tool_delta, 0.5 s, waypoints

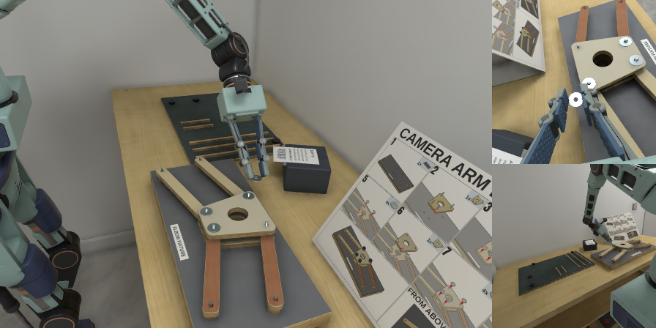R 43 426 658, 25 72 -64, -93 0 -36, 22. Base. Camera 541, 3 53 85, 100 -5 0

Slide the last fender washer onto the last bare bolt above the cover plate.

R577526576500500499497 B500500500
